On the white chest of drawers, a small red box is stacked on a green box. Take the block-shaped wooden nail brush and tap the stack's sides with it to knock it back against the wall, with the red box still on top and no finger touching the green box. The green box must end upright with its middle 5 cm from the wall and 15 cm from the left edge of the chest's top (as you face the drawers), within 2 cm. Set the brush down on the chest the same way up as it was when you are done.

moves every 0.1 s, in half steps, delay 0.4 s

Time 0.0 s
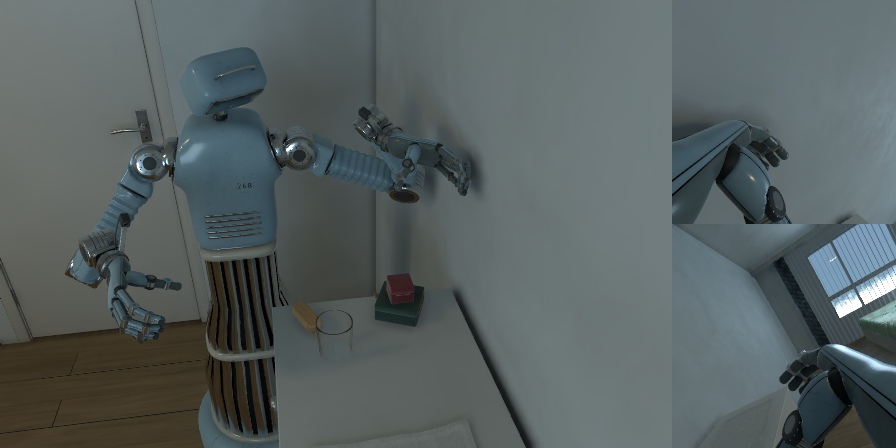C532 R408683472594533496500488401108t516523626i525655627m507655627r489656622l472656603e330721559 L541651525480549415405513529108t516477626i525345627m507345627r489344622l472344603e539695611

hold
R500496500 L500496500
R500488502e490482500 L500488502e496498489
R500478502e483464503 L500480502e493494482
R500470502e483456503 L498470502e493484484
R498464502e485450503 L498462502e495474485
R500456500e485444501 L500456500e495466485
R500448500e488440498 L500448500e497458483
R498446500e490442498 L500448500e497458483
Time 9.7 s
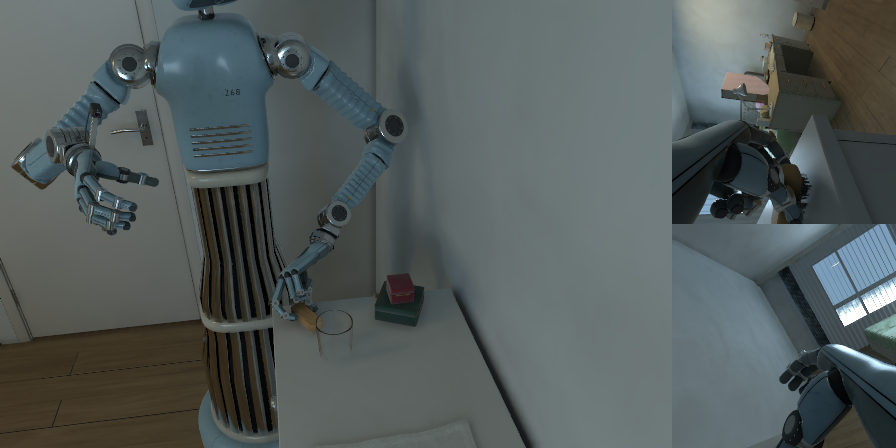C532 R408623472594533496500488401108t516523626i525655627m507655627r489656622l472656603e319648561 L469729518534575444586500552036t516438627i526385628m506385628r491437571l480440562e525658616

Lt501483497i498516498m500515497r499500496l501500496
Lr499500496
Lt500489498i499514498m500513498r499500496l501500497
L502500502500498500500t501487498i499515498m499513497r500500496l500500497
L512492511500492500500t501486497i499515497r500500496l500500497
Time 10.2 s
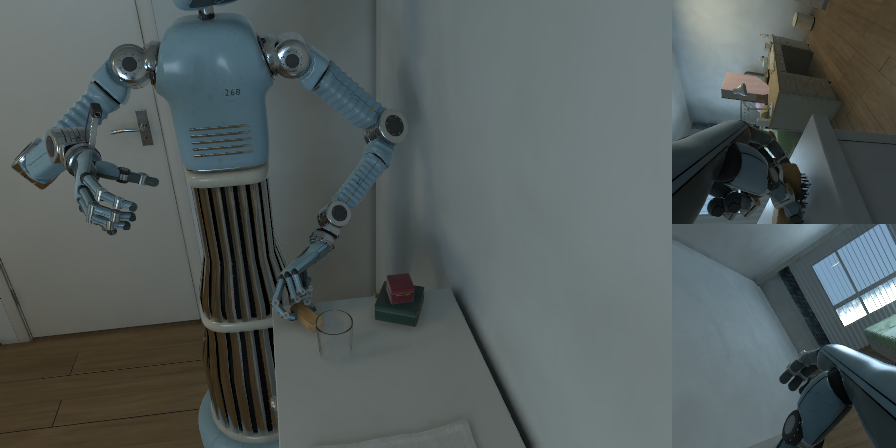C532 R408623472594533496500488401108t516523626i525655627m507655627r489656622l472656603e319648561 L469728518534575444586500552032t516433627i526384627m507385627r491437567l480439559e525658616

L522484521500486500500t501485497m499514496l500500497
L526482525500474500500m500513496r499499497l500499497
L524484525500462500500t501485497
L522488521498458498500t501486497r499498498l500499498
L521494518498458498500
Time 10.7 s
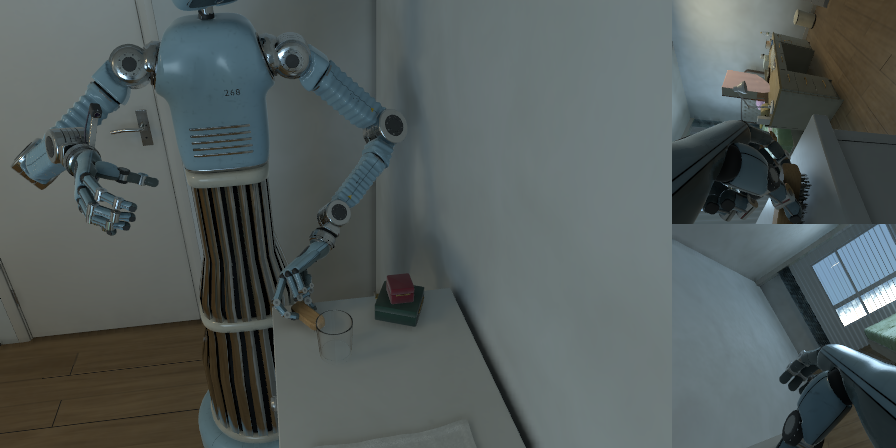C532 R408623472594533496500488401108t516523626i525655627m507655627r489656622l472656603e319649561 L470728518535576444585500553031t516434627i526385628m507386628r491438562l479439554e524658618

L522498514498456498500i498514497m499512496r500498499e420542554
L524498513498456498500e416540543
L522498511500458500500t501485497m499513496e410538533
L524502511500458500500t501484497i498515497m500514496e408534525
L527504509498456498500e407530514
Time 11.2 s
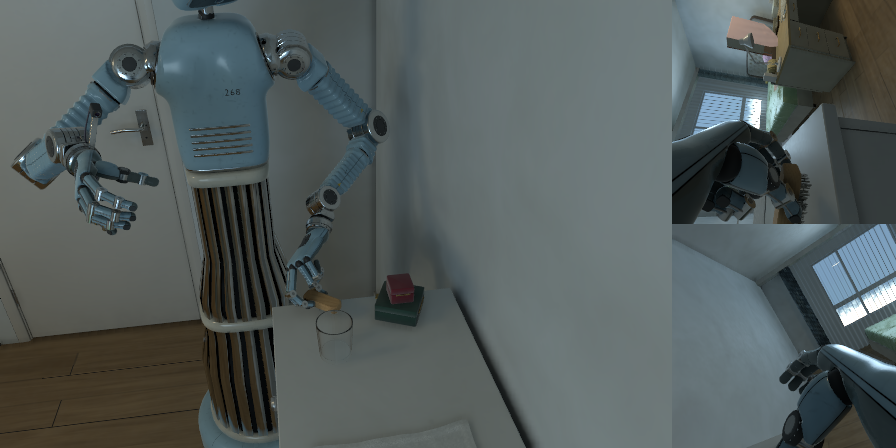C532 R408623472594533496500488401108t516523626i525655627m507655627r489656622l472656603e319648561 L478724526551576460562500578032t516434627i526385628m507386628r490437558l478438551e512666636

L529504510500456498500e409528505
L531504508500458498500e415522496
L535508509500460498500e439516488
L535508511500466500500t501486497m499513496e476510485
L531508510498478500500e492506490
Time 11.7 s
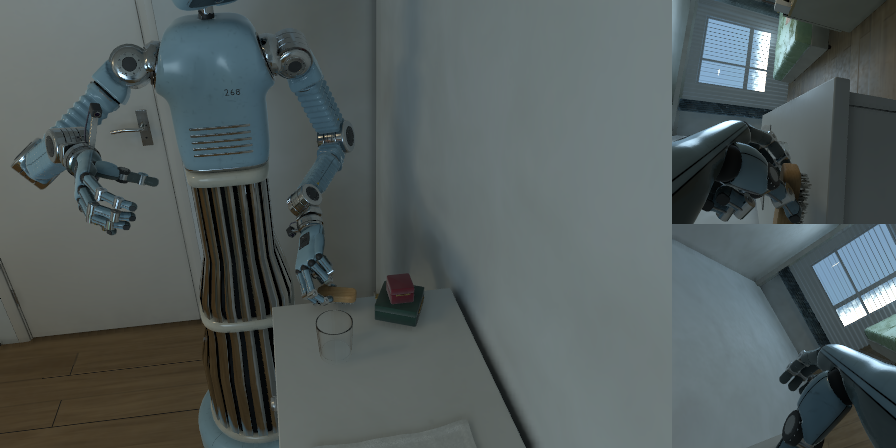C532 R408623472594533496500488401108t516523626i525655627m507655627r489656622l472656603e319648561 L485725530563576483525500597031t516433627i526385628m507386628r490436558l478438551e489675644

L517504505498488498500e494502497
Lt501489498i498512497m500511496e496500497
L498498500500500500500
hold
Lm499511497
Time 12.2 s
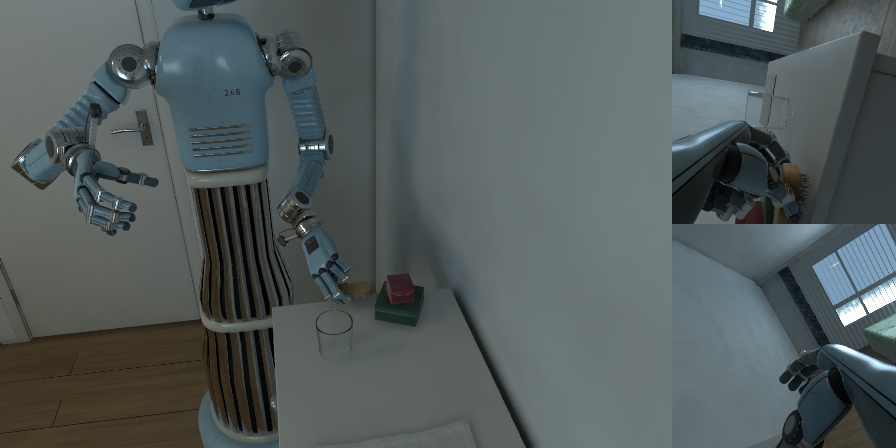C532 R408623472594533496500488401108t516523626i525655627m507655627r489656622l472656603e319649561 L495727534565576505492500600032t516434627i526385628m507386628r490436558l478438551e477679643

L506500499
L537500497
L560500497
L526498501
L487498506
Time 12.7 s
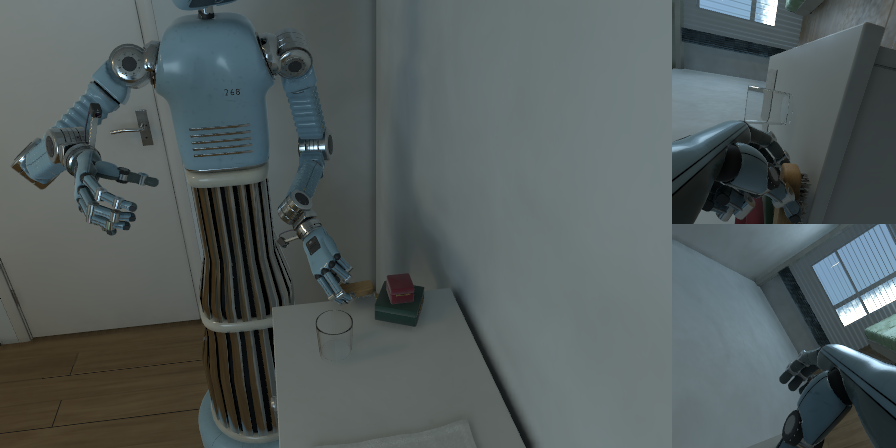C532 R408623472594533496500488401108t516523626i525655627m507655627r489656622l472656603e319648561 L495727534565576506490500600032t517434627i526385628m507386628r490436558l478438551e476679642

L506498503t501487498i499514497m500512496
L538498495t501489498i499513497m500511496
L521500498
L489500506m500511497
L506500503
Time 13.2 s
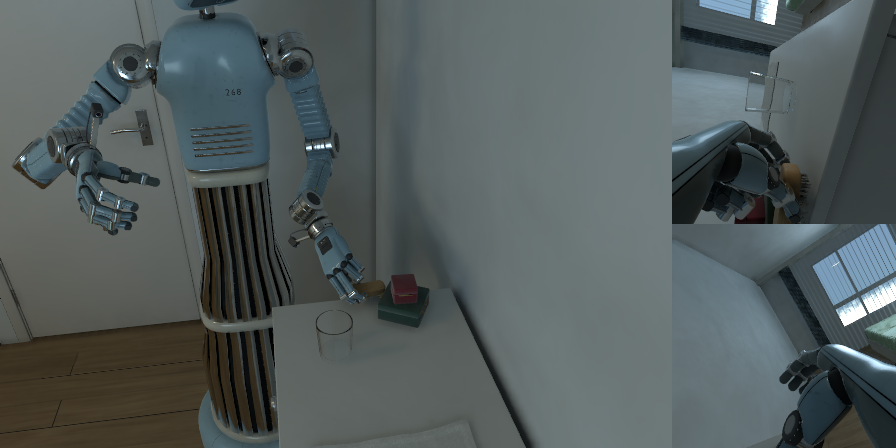C532 R409623472594533496500488401108t516523626i525655627m507655627r489656622l472656603e319648561 L502727534565576506490500600032t517434627i525385628m506386628r490436558l478438551e480678643

L538498493
L519500498t500487498i499514497
L491500506i499513497
L508500502t500486498i498514497m500512497
L536498491t501489498i498513497m500511497
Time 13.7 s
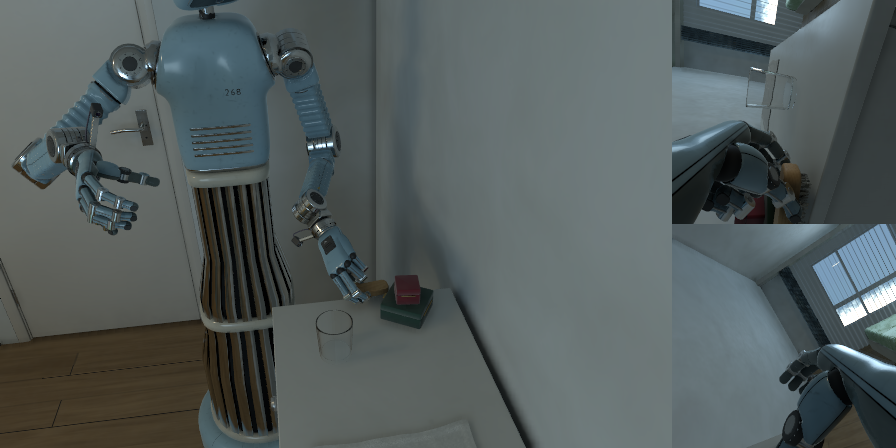C532 R408623472594533496500488401108t516523626i525655627m507655627r489656622l472656603e319648561 L506727534565576506490500600032t517434627i526385628m507386628r490436558l478438551e483678643

L518500493t501487498i498514497
L481500502500502500500t501489498i499513497
L462498499500510500500
L460498486500518500500
L468500475500522500500
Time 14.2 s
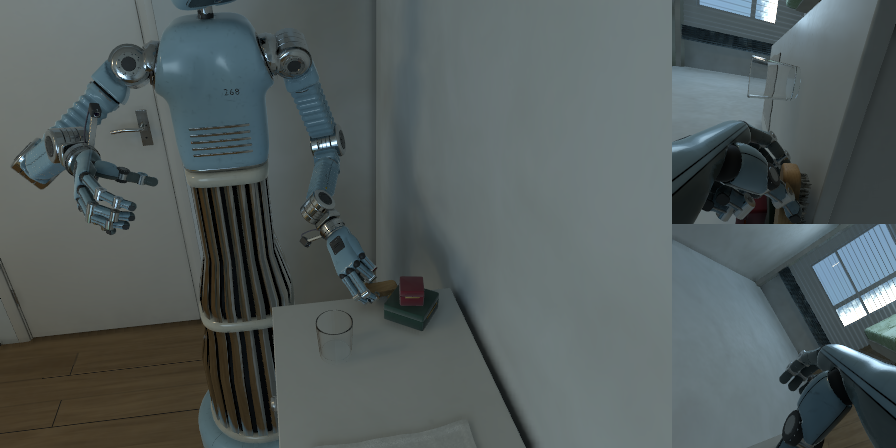C532 R408623472594533496500488401108t516523626i525655627m507655627r489656622l472656603e319648561 L511727533565575506490500600032t517434627i526385628m507386628r490436558l478438551e486677642

L477502473500524500500t501488498i498513497
L483500474500522500500t501486498i498514497m499512496
L489498475500516500500t501484497i498515496m499513496
L515498466500510500500t501484497i498516496m499514496
L534498460t501486497i498515496m500513496
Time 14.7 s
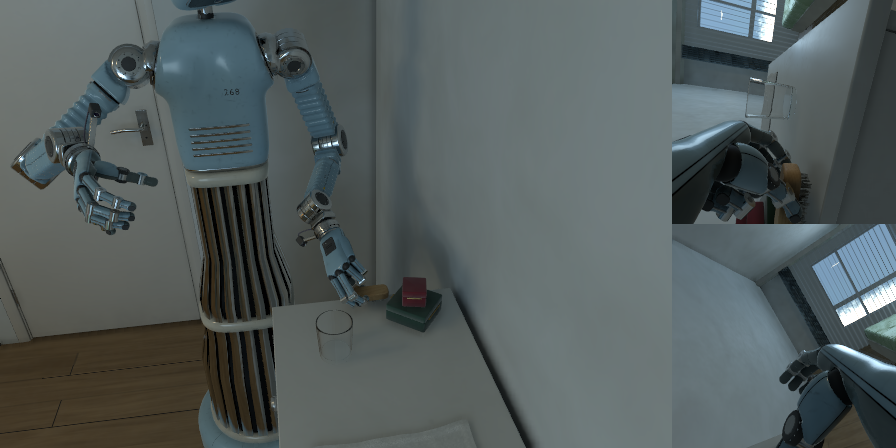C532 R408623472594533496500488401108t516523626i525655627m507655627r489656622l472656603e319648561 L503727530566575498502500600032t517434627i527385628m507386628r490436558l478438551e488677641

L516500483e520498481
L488500508t501484497i498516496m500514496
L503498496t501486497i498515496m499513496
L530498473t500489498i498513497m499511497r499499499
L515500485t501488498i498514497
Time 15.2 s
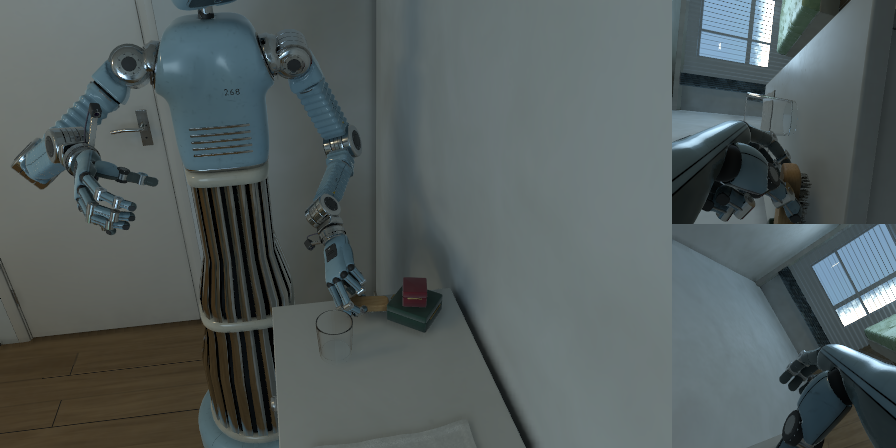C532 R408623472594533496500488401108t516523626i525655627m507655627r489656622l472656603e319648561 L504727521565575490515500599031t517434627i526385628m506386628r490436558l478438551e497676634

L491500506i498513497
L505498497t501486498i498514496m500512496
L531498478t500489499i498513497m500511497
L517500487t500488498i498514497
L486500511t500489498i499513497
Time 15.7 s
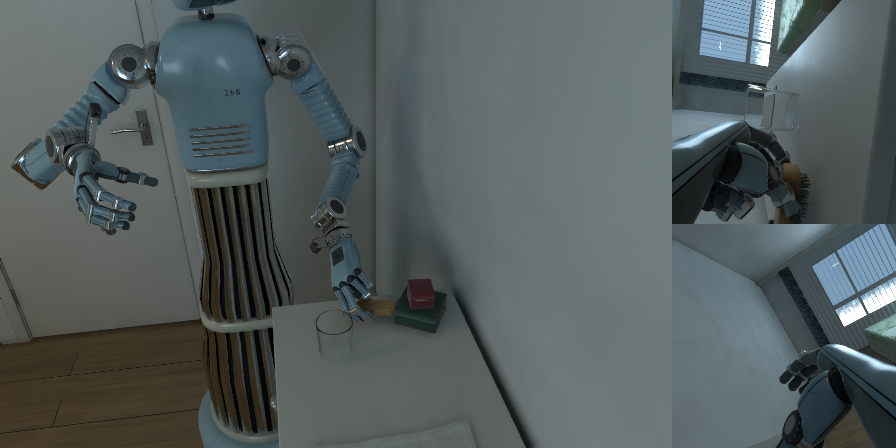C532 R408623472594533496500488401108t516523626i525655627m507655627r489656622l472656603e319649561 L507727518565575490515500599032t517434627i526385628m506386628r490435557l478438550e499675632

L478498516t501487498i499514497
Lt501490498i499512497m500510497
hold
hold
Li498511497m500509497
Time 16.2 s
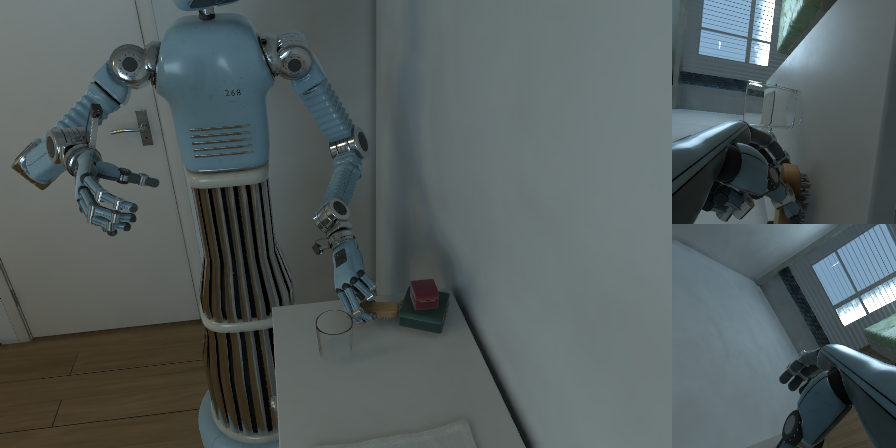C532 R409623472594533496500488401108t516523626i525655627m507655627r489656622l472656603e319649561 L508727517565575490515500599032t516434627i526385628m506387628r490435557l478438550e500675631

Lt501489498i498512497m500510497
L498498502
L498500502t501488498
hold
hold
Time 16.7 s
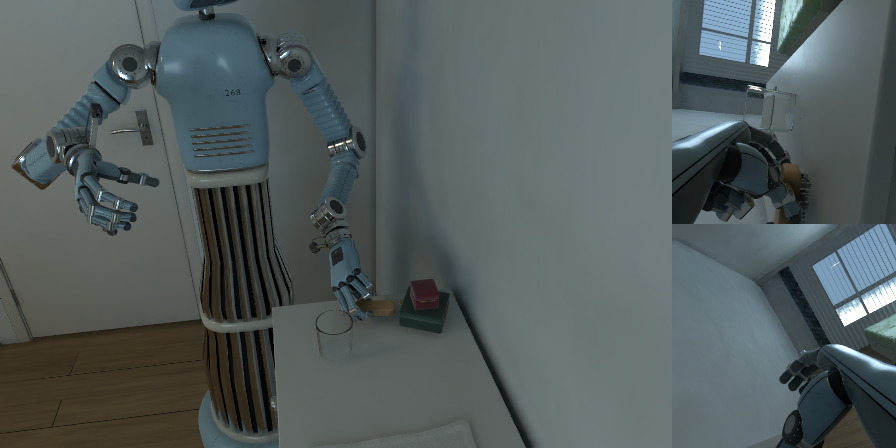C532 R409623472594533496500488401108t516523626i525655627m507655627r489656622l472656603e319649561 L507727518565575490515500599032t517435627i526385628m507387628r490435557l478438550e499676632

hold
L526496483
L545496468
L518498483t501487498i499514497m499511497
L485498503t501485497i498515496m499513496
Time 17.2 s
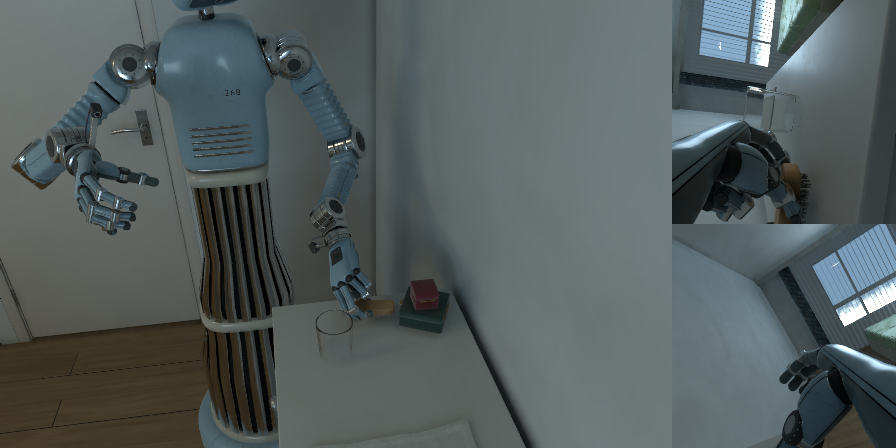C532 R408623472594533496500488401108t516523626i525655627m507655627r489656622l472656603e319649561 L506727518565575490515500599032t517434627i526385628m507387628r490435557l478438550e499676632

L502498498t501483497i498516496
L536498483t500488498i498513497m500511497
L519500487t500488498m500511496
L489500502t500489498
L507498497t501487497i499514496m500512496
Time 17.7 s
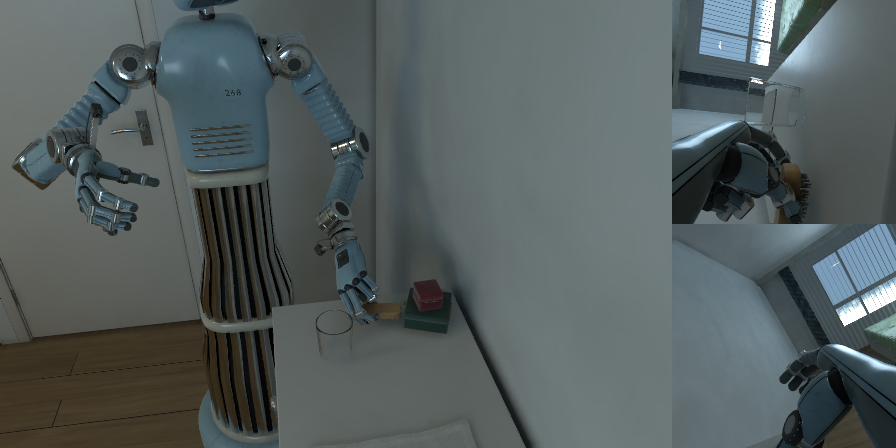C532 R408623472594533496500488401108t516523626i525655627m507655627r489656622l472656603e319649561 L510726515565575490515500599032t517434627i526385628m506387628r490435557l478438550e501675629

L536498485t501489499i499513497m500510497
L518500489t501487498m500511496
L488500500t501488499
L507498497t501487497i498514496m500512496
L539498487500500500500t500490498i498512497m500510497
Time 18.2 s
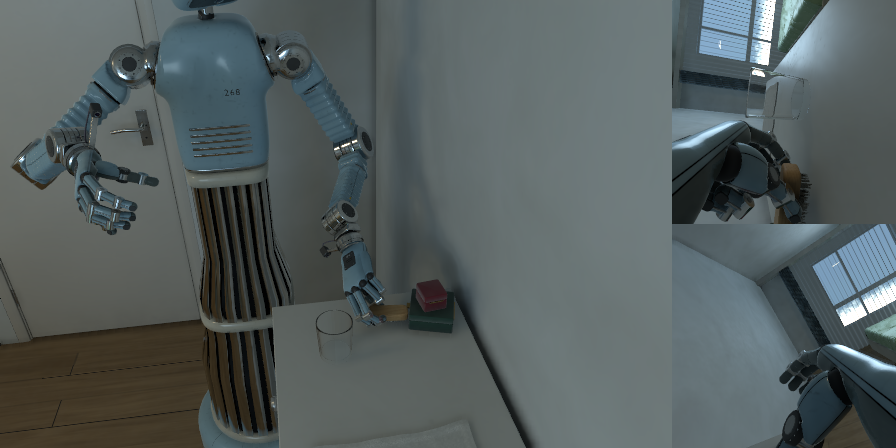C532 R408623472594533496500488401108t516523626i525655627m507655627r489656622l472656603e319649561 L515726512565575490515500599032t517434627i526385628m507387628r490435557l478438550e503674626

L520498490t500488498i498513497
L488500500t501486498i498514497m499512497
L506500499t501483497i498515496m499513496
L538498493t501488498i499513497m500511497
L520500494
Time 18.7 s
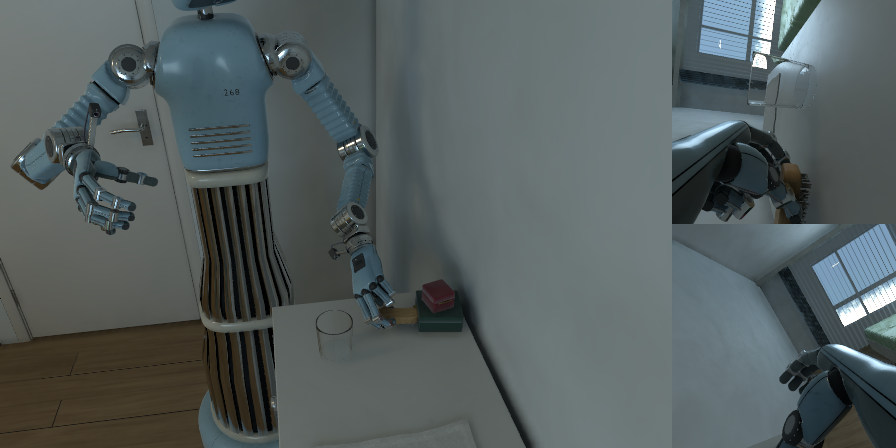C532 R408623472594533496500488401108t516523626i525655627m507655627r489656622l472656603e319649561 L520726509565575490515500599032t517435627i526386628m507387628r490435557l478438550e507673623

L488500498t501487498i499514497e498500498
L507498497t501485497m499512496
L540498494t500489498i498512497m499510497
L521500498
L480500508t500490498
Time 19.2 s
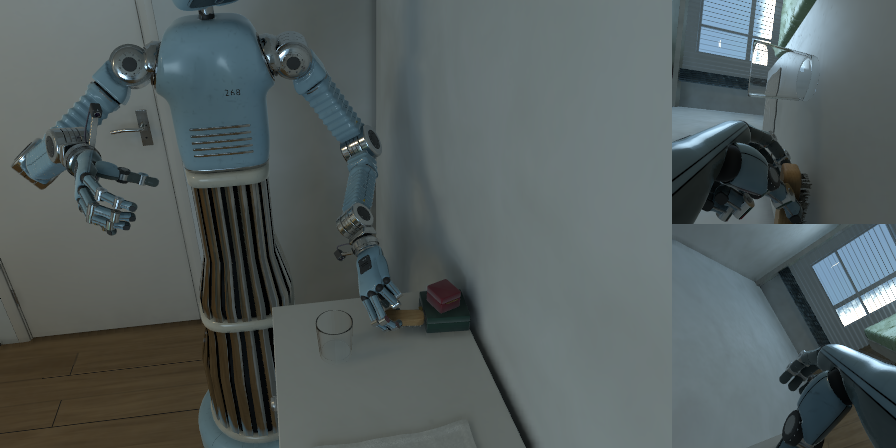C532 R409623472594533496500488401108t516523626i525655627m507655627r489656622l472656603e319649561 L522727508565576490515500599032t517434627i526386628m507387628r490435557l478438550e508672622

L465500532500506500500t501491498i499511497m500509497
L473498554500512500500t501490498
L485498566500514500500t501488498i499513497m500510497
L494500570500514500500t501485498i498514497m500512497
L502502572500516500500t501484497i498515496m500513496
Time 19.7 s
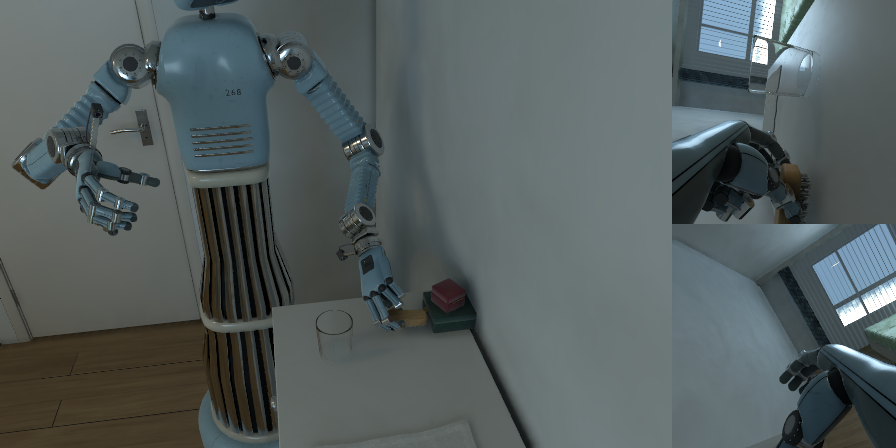C532 R409623472594533496500488401108t516523626i525655627m507655627r489656622l472656603e319648561 L523726509564576489516500599032t516435627i526386628m506387628r490435557l478438550e509671622

L507500571500516500500t501483497i498516496
L518500567500516500500t501484497
L530500563500516500500
L546500554500516500500
L557502542500516500500
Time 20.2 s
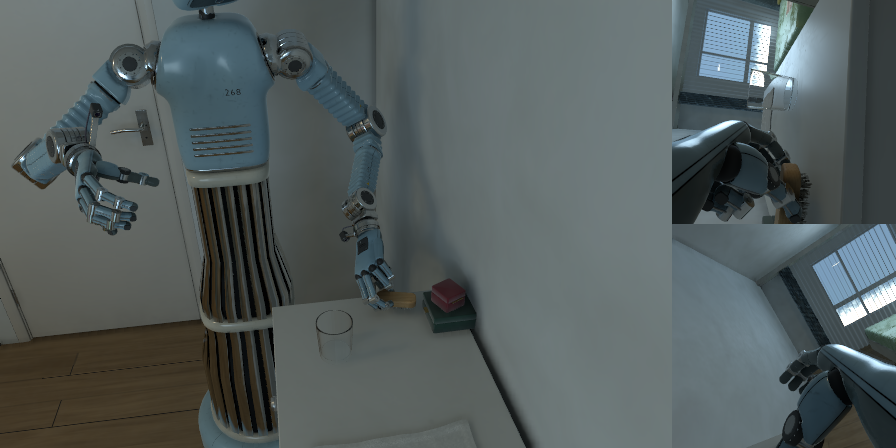C532 R408623472594533496500488401108t516523626i525655627m507655627r489656622l472656603e319648561 L520726527563575480530500595031t517434627i526385628m507387628r490435557l478438550e513665639

L556500525500512500500
L547500511502508500500t501486497i498515496
L528500503t500490498i498513497m500510497
L508500502500502498500
L500498500
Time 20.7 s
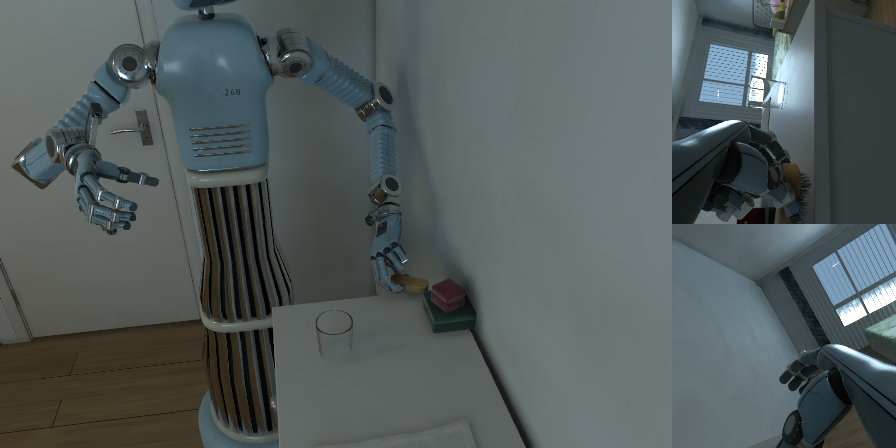C532 R408623472594533496500488401108t516523626i525655627m507655627r489656622l472656603e319648561 L531726542559575470545501589031t517434627i526385628m507387628r490435557l478438550e519652651

hold
hold
hold
L500500500
L500502500
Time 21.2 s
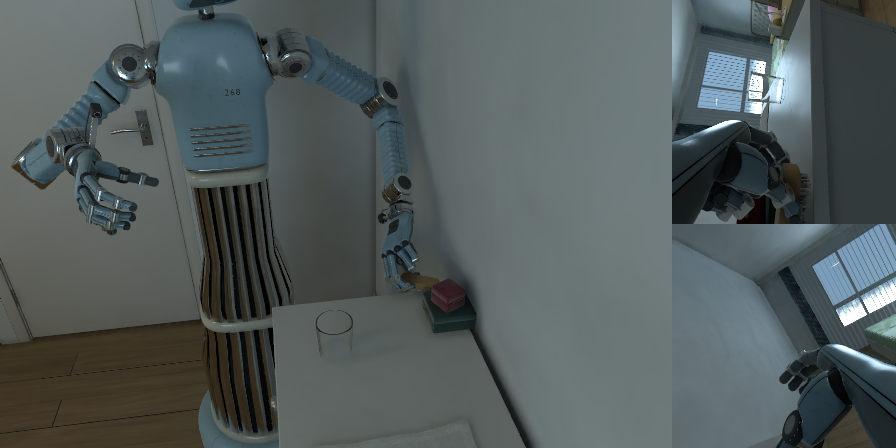C532 R408623472594533496500488401108t516523626i525655627m507655627r489656622l472656603e319648561 L536726542558575469548500588032t516435627i526385628m507387628r490435557l478438550e523648650

hold
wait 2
L508498467500502500500
L515498444500504500500
L507500475t501487498m499511496
L495500515t501485498i498515496m499512496
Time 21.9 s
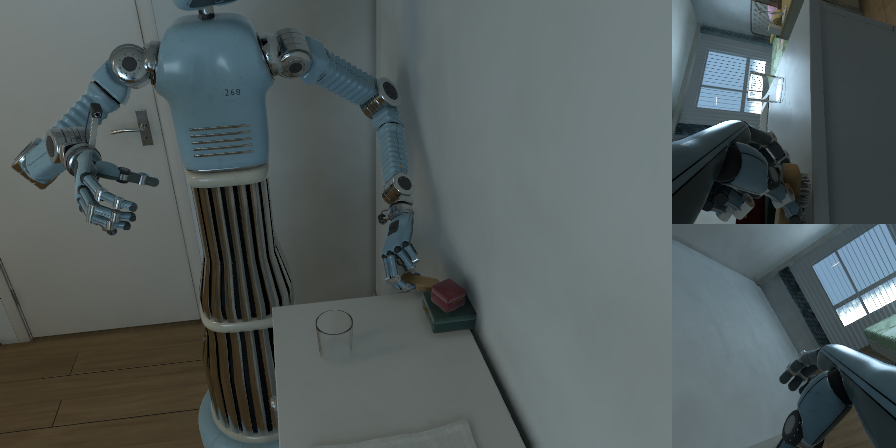C532 R408623472594533496500488401108t516523626i525655627m507655627r489656622l472656603e319648561 L536727542558575469548500588032t516435627i526385628m507387628r490435557l478438550e523649649

L500498498t501483497i498516496m499513496
L511498463t501488498i499514496m500511496
L506500481500502500500
L495500513t501487497m500512496
L498498498t501484497i498515496m499513496
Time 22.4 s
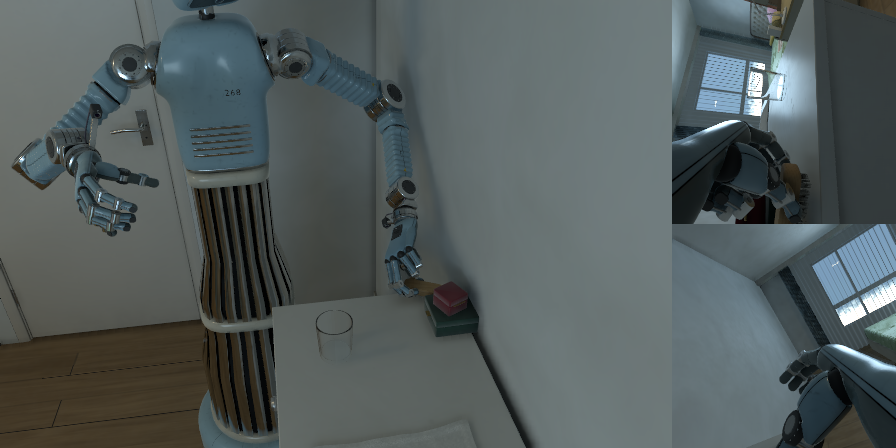C532 R408623472594533496500488401108t516523626i525655627m507655627r489656622l472656603e319648561 L537727537557575468549500587031t516434627i526385628m507387627r490435557l478438550e525648645

R497498506 L509498465t501488498i498513497m499511497
L506500481t501487498
R501502496 L495500513t501486497i498515496m500512496
L499498496t501484497i498516496m500513496
L509498465t501488498i499514497m500511497
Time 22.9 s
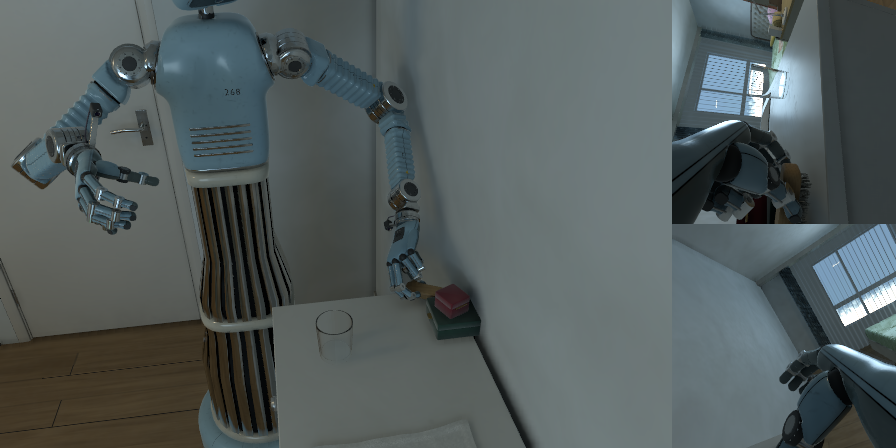C532 R408623473594533496500488401108t516523626i525655627m507655627r489656622l472656603e319648561 L539726532557575467550500587032t517434627i526385627m506387627r490435557l478438550e527649641

L506498481t501487498
R501502496 L495500517t501486497i498515496m500512496
R500498502 L493498527t501484497i498516496m500513496
L495498513t501488498i498514496m500511496
Lt501489499i498513497m500510497
